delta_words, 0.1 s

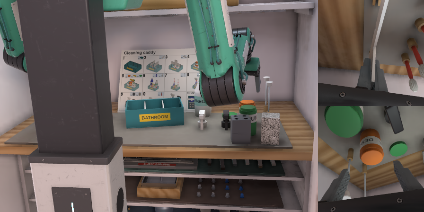R 303 326 1328, 21 90 37, -89 1 46, 80. L -392 339 1590, -33 94 9, -26 1 -97, 3. Base. Camera 1287, -1 28 96, 100 5 0

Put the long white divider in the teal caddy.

R right 0 L right 35 up 13 near 24 tipnear 1 cw 18 close 3 B500500500
